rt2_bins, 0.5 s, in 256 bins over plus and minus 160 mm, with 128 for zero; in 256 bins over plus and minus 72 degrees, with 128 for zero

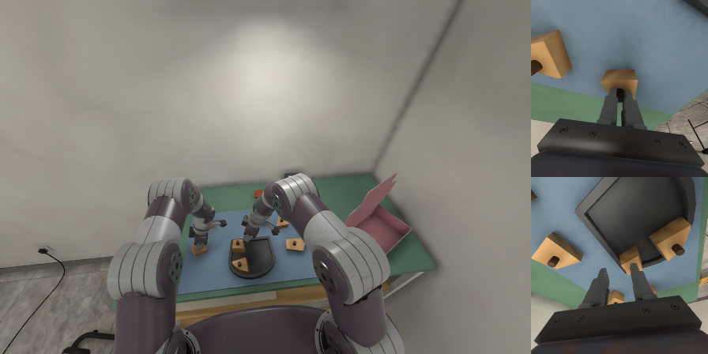R 468 22 106, 11 30 -95, -94 33 -1, 40. L 468 240 62, -3 30 -95, -99 -11 0, 14. Base. Camera 25 -8 869, 72 -8 -69, -11 -99 0

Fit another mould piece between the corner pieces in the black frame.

0 158 19 128 129 127 83 148 128 127 163 129 128 126 255 128 128 128
